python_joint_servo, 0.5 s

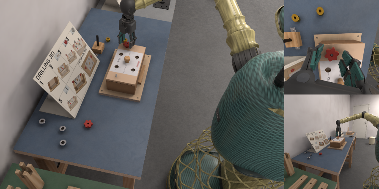R joints 143 66 31 109 -75 -77 146, 654 -487 143, 0 0 -100, -90 43 0, 58. Torso joints 590. Base. Camera 560 636 1115, -2 -61 -79, -99 -7 7
arm.servo_j([2.493, 1.159, 0.542, 1.897, -1.307, -1.335, 2.547])
arm.gripper.move(0.058)
torso.move(0.590)
base.move(0.000, 0.000, 0.000)

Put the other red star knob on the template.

arm.servo_j([2.438, 1.015, 0.678, 1.899, -1.208, -1.350, 2.076])
